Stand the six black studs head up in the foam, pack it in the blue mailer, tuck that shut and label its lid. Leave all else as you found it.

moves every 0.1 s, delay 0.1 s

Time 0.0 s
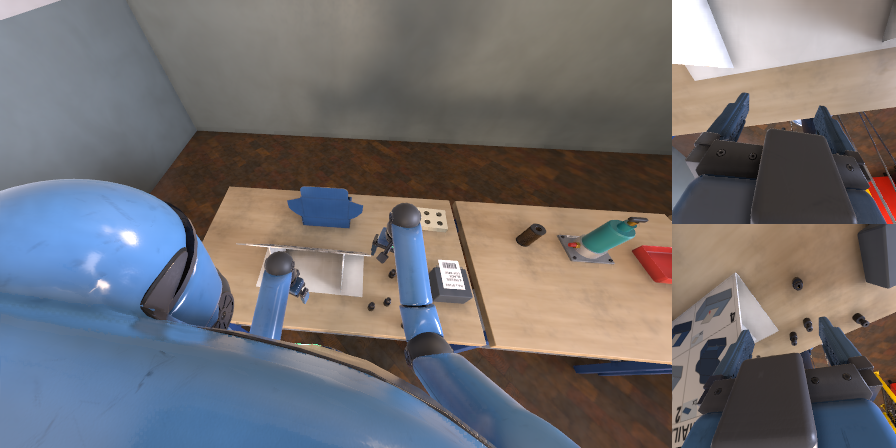C555 R543679335500600500590500456094e548645259 L460703313500600500590500456094e451651234 E526555

hold
R512500494502500500500
R532500484504500499500
R543501475506500499500
R543502469509500498500
R539503465510501497500
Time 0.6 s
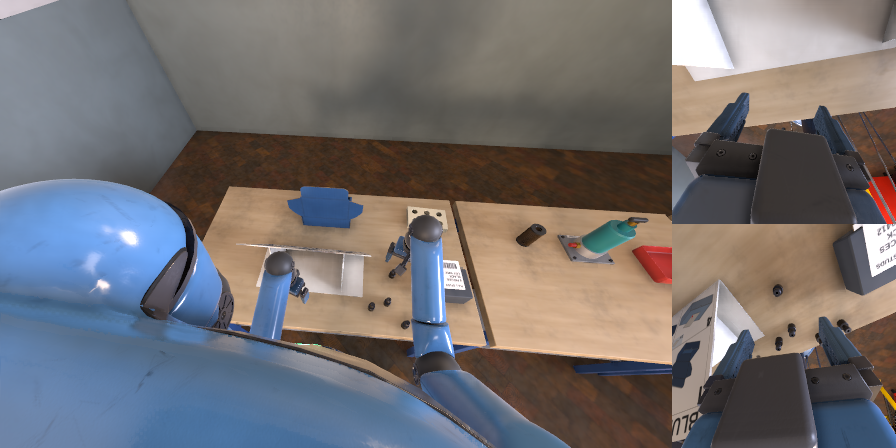C555 R557680327501600508590502456094e552649250 L460703313500600500590500456094e451651233 E526555

R533504461510502497500
R529505458508502496500
R528505456505501496500
R528503456502501497500
R529500456500502497500
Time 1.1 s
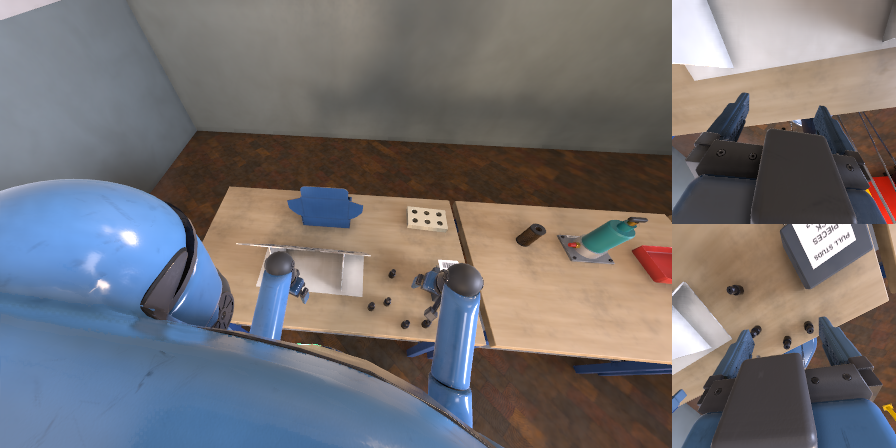C555 R574682304507597522589504455094e553655222 L460703313500600500590500456094e451651234 E526555

R530498456499502497500
R531496457499501497500
R522497469500501498500
R509499487
R502500498
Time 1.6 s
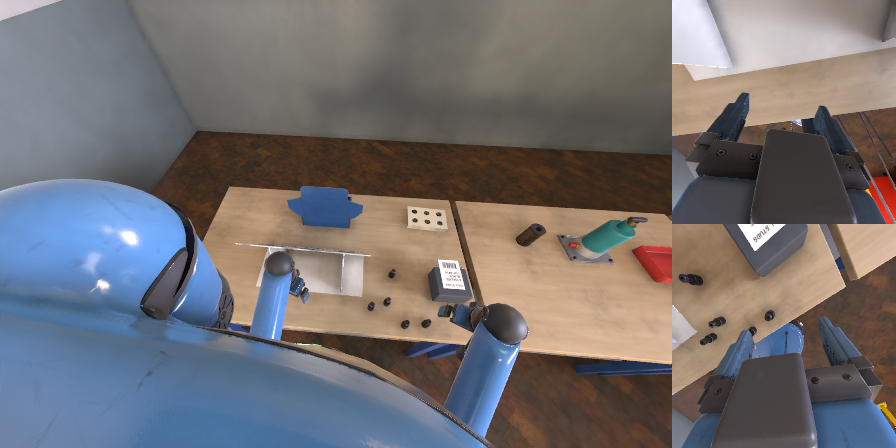C555 R588680284511597523588501453094e546655206 L460703313500600500590500456094e451651234 E526555

hold
hold
hold
hold
B499498504
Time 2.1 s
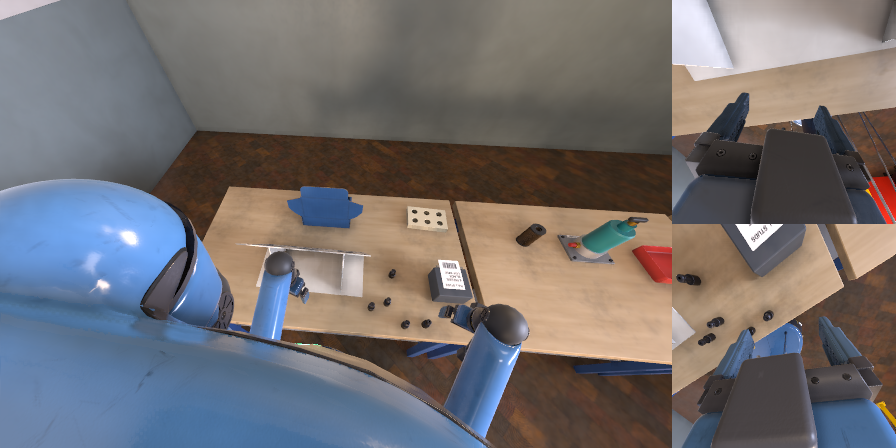C555 R588681284512597522588500453094e546655206 L460703313500600500590500456094e451651233 E526555

B497495511
B494491519
B492488526
B490485533
B489482540
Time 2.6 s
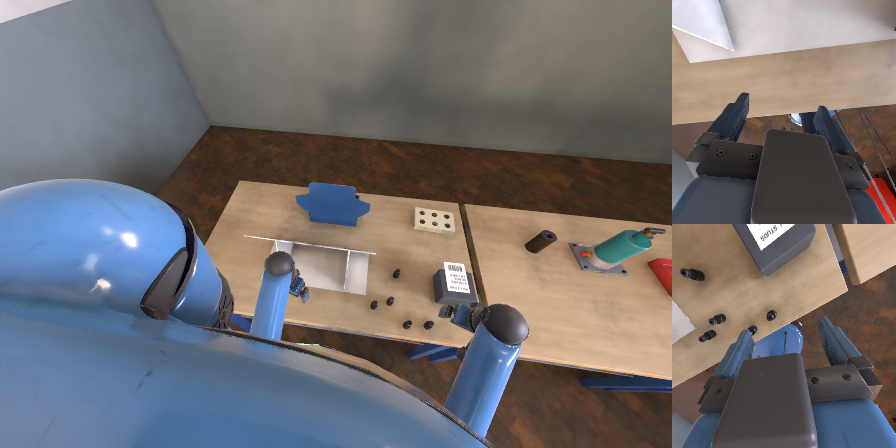C555 R588681284512597522588500453094e546655206 L460703313500600500590500456094e451651235 E526555

B487478547
B486476552
B484473558
B483471563
B482468568
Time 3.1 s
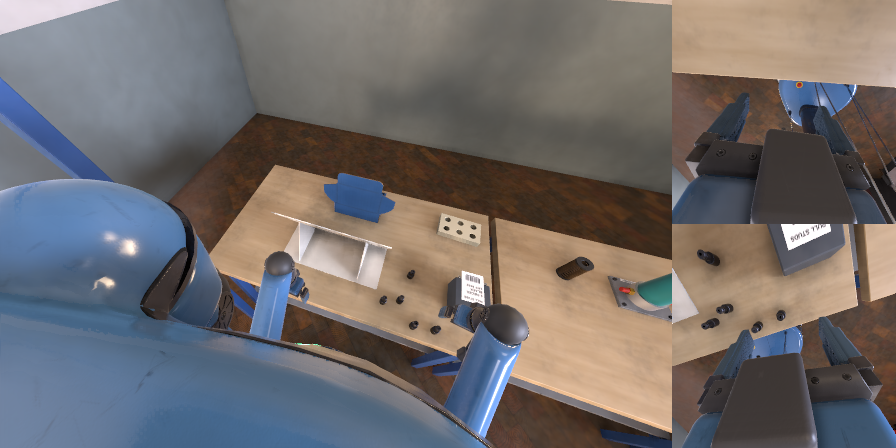C555 R588681283512597522588500453094e545655206 L460703312500600500590500456094e451651236 E526555

B481466572
B480465575
B480464577
B479463579
B478462582
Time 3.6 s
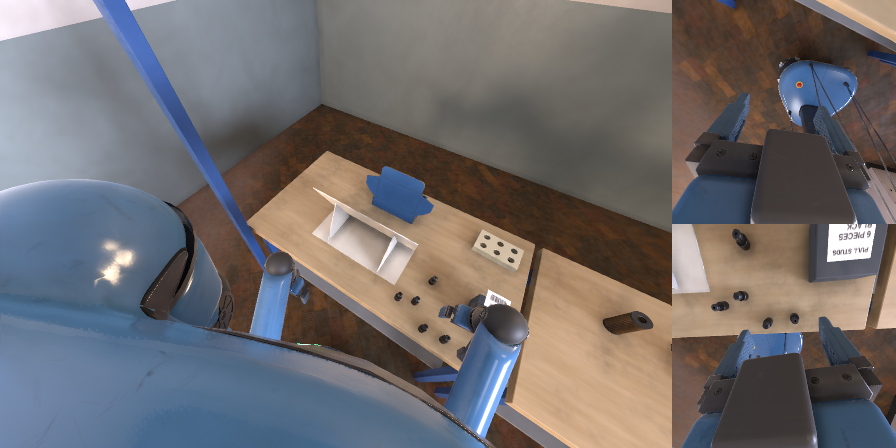C555 R588680284512597522588500453094e545655207 L460703313500600500590500456094e451651237 E526555

B479462582
B479461582
B479462581
B479463580
B479463578
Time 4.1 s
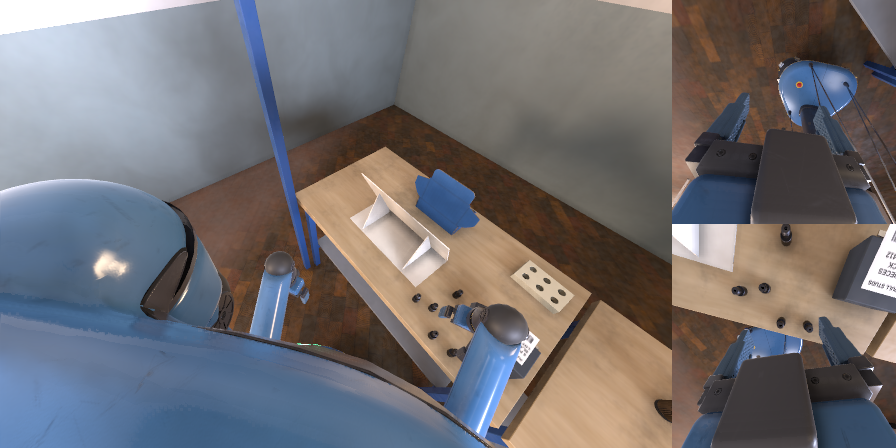C555 R588680284512597522588500453094e545655207 L460703313500600500590500456094e450651237 E526555

B480465575
B481467572
B482468568
B483470564
B484473559
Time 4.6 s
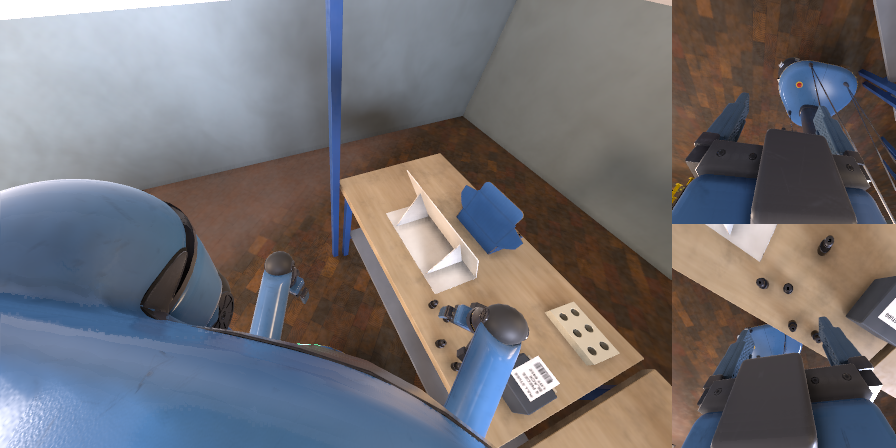C555 R588680284512597522588500453094e545655207 L460703313500600500590500456094e451651237 E526555

B485476553
B487479546
B489482540
B490485534
B492488527
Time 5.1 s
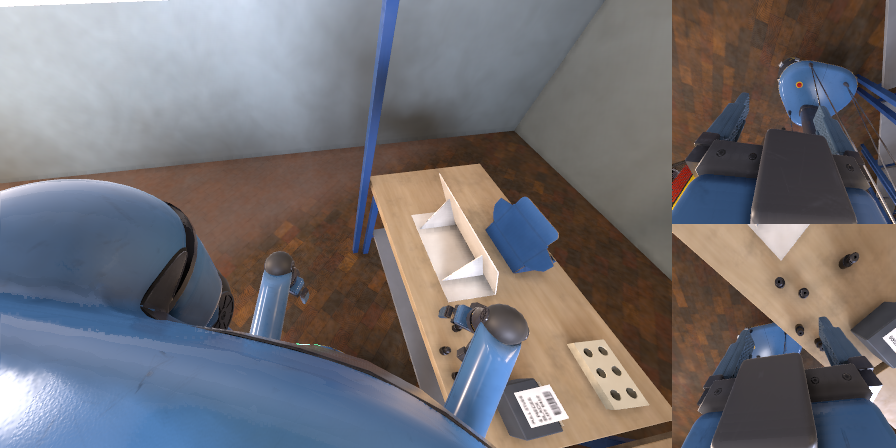C555 R588680284512597522588500453094e545655207 L460703313500600500590500456094e451651235 E526555

B495491519
B497494512
hold
hold
hold
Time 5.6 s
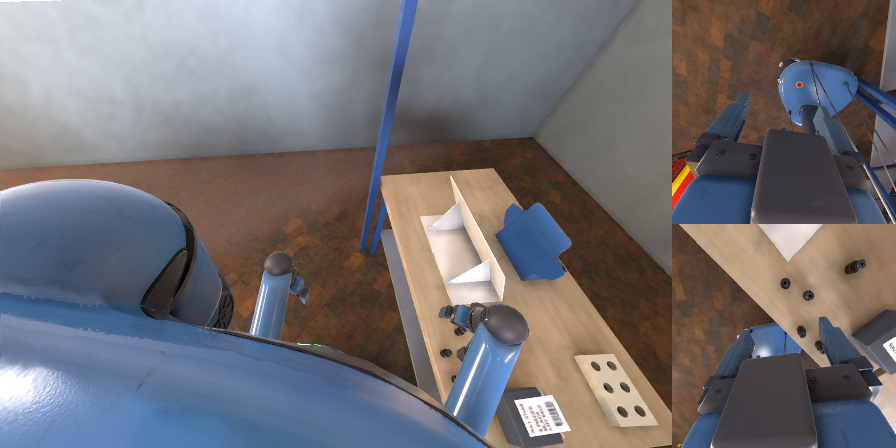C555 R588681284512597522588500453094e546655206 L460703313500600500590500456094e451651234 E526555

hold
hold
hold
hold
R500505500e500505500 L500505500e500505500
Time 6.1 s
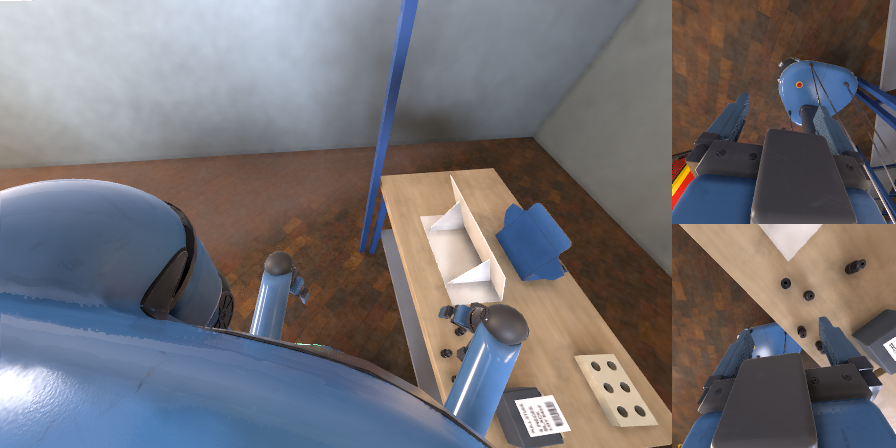C555 R588681284512597522588500453094e546655206 L460703313500600500590500456094e451651234 E526555

R500513500e500514500 L500514500e500514500
R500520500e500520500 L500520500e500520500
R500521500e500521500 L500521500e500521500
R500519500e500520501 L500518500e500520500
R500512500e501515501 L500512500e500515500
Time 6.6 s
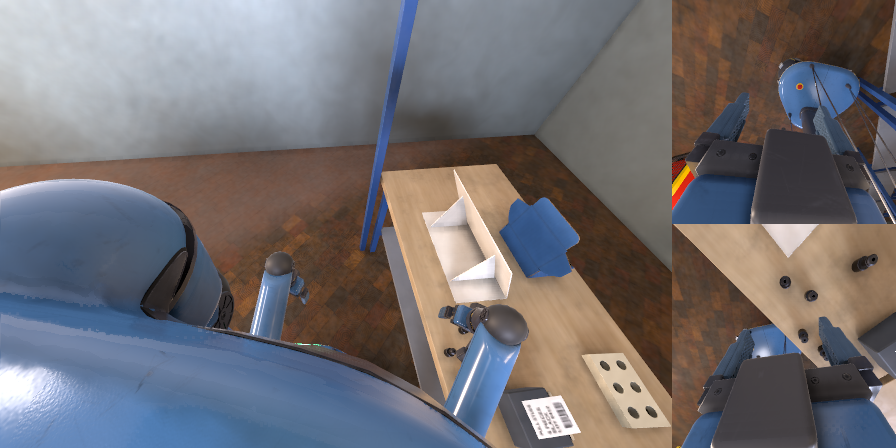C555 R588681284512597522588500453094e546654206 L460703313500600500590500456094e451650233 E526555

hold
hold
hold
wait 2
E495500
E474501
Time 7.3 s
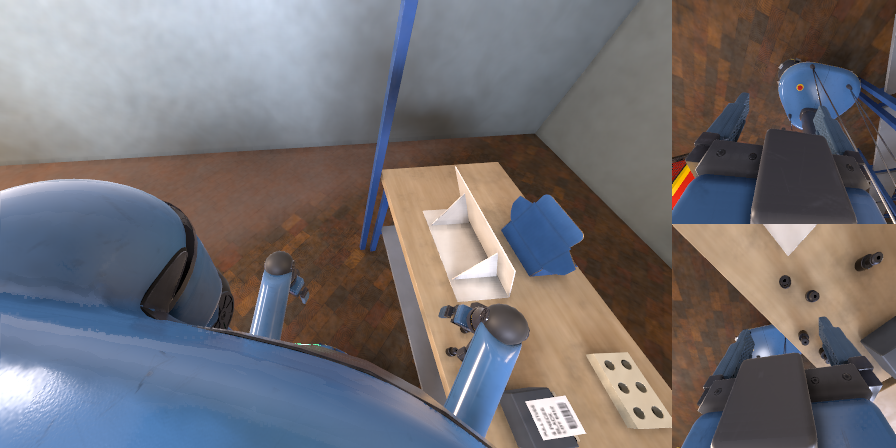C555 R588680284512597522588500453094e546655206 L460703313500600500590500456094e451651234 E526555

E443502
E410503
E388503
E381503
E393503
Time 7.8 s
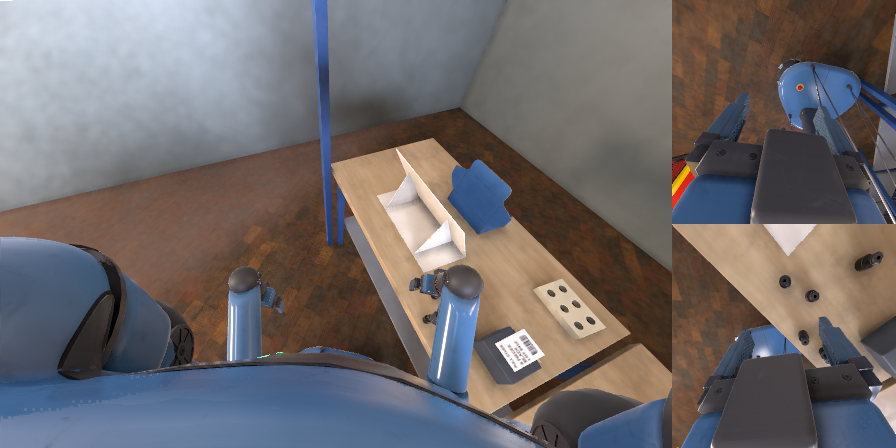C555 R565680310504597525599500484094e551655223 L435702296500600500599500488094e452650218 E507555

E420502
hold
hold
hold
hold
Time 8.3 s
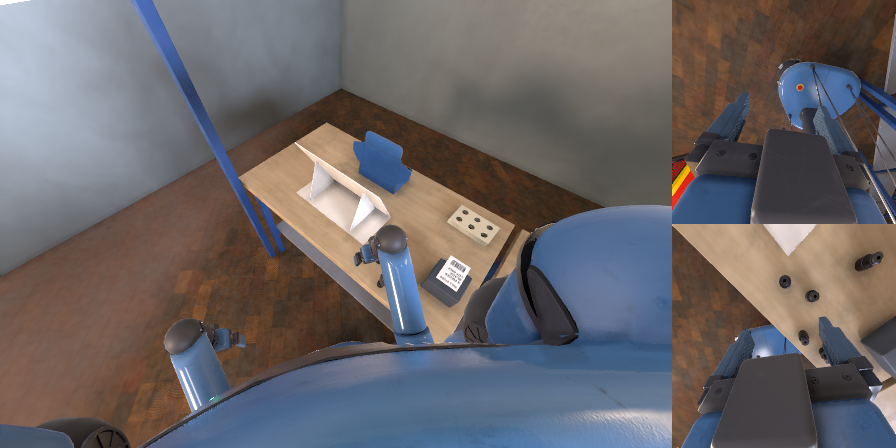C556 R527680330494597524597500524094e548655245 L413702266500600500596500528094e459650201 E483556

hold
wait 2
R508507493505505501460
R516515486509511501460
R519517483511513501460
R518517484512512501500
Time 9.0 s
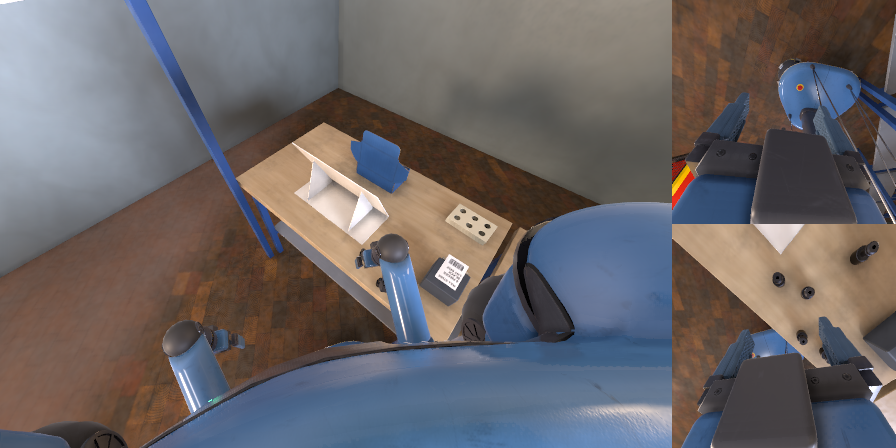C556 R530683327495595531599500517094e550653235 L413702265500600500596500529094e460650201 E483556

R516519486512512501462
R513519490510511501500
R507512495506506501500
R502504498
hold
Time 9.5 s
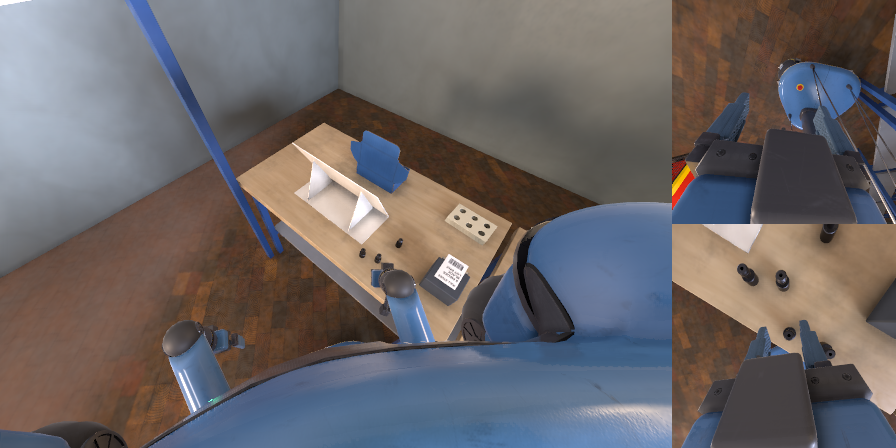C556 R537692322501588548600500497044e555645216 L413702266500600500596500529094e460650201 E483556

hold
R502512497500501500500
R503524495
R502524497500500500500
R501519499
